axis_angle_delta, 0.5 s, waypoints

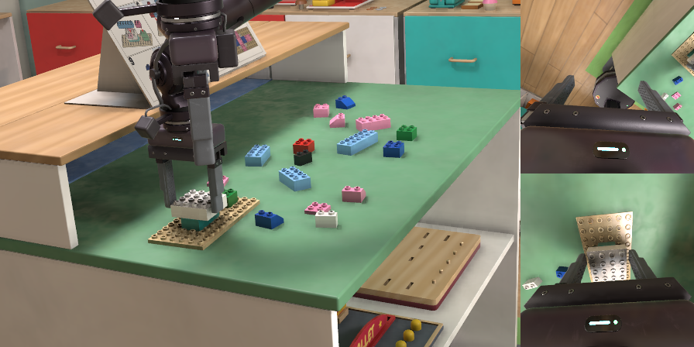R 606 -24 48, 0 0 -100, 96 -27 0, 72. L 492 283 246, 0 0 -100, 26 -97 1, 110. Base. Camera 241 1167 519, 20 -92 -33, -98 -18 -8

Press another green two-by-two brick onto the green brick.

right position: -2.4 -3.7 4.7; rotation: 0.07 0.19 0.98 7.6; gripper: 5.2
left position: 0.0 0.0 0.0
base: 0.0 0.0 0.0
